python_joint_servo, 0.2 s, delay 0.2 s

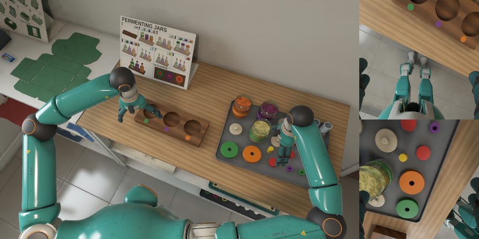R joints 11 99 11 95 -80 101 10, 344 -534 200, 0 0 -100, -100 0 0, 126, tips 0 -75 146, 12 74 147, -12 74 147. L joints 116 34 -67 79 -72 104 -16, 434 -13 306, 1 0 -100, 0 -100 0, 126, tips 0 75 145, 12 -74 147, -12 -74 147. Torso joints 480. Base. Camera 14 -213 1088, 46 6 -89, 0 -100 -7
right.servo_j([0.192, 1.722, 0.187, 1.663, -1.397, 1.770, 0.177])
right.gripper.move(0.126)
right.move_thumb(0.000, -0.075, 0.146)
right.move_index(0.012, 0.074, 0.147)
right.move_middle(-0.012, 0.074, 0.147)
left.servo_j([2.027, 0.590, -1.166, 1.375, -1.252, 1.813, -0.280])
left.gripper.move(0.126)
left.move_thumb(0.000, 0.075, 0.145)
left.move_index(0.012, -0.074, 0.147)
left.move_middle(-0.012, -0.074, 0.147)
torso.move(0.480)
base.move(0.000, 0.000, 0.000)

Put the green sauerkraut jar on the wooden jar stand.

right.servo_j([0.134, 1.710, 0.266, 1.679, -1.404, 1.787, 0.185])
left.servo_j([2.030, 0.601, -1.161, 1.401, -1.245, 1.813, -0.262])
base.move(0.067, -0.025, 0.109)
